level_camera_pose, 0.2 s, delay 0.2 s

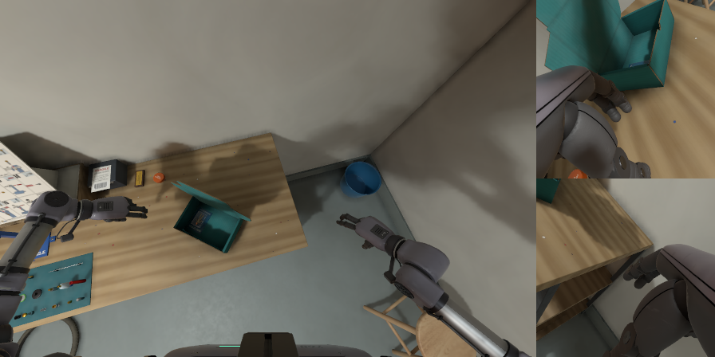R 300 698 62, -8 99 8, -64 -11 76, 96, tips 15 -13 123, 26 105 124, 5 106 125, -11 40 67, -27 38 59. L -516 730 125, 0 100 1, -97 1 -23, 62, tips 15 -9 124, 24 -87 126, 5 -85 125, -11 -40 66, -27 -37 59. Base. Head 0 69. Camera 851, 0 93 36, 100 0 0
R575674266492599508436489576096t500500500i500500500m500500500r500500500l500500500 L371682281500600501403501477062t500500500i500500500m500500500r500500500l500500500 B500500500 E500500

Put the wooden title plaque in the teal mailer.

L369683281500600500402500480063t500501500i500502500m500499500r500500501l500499500
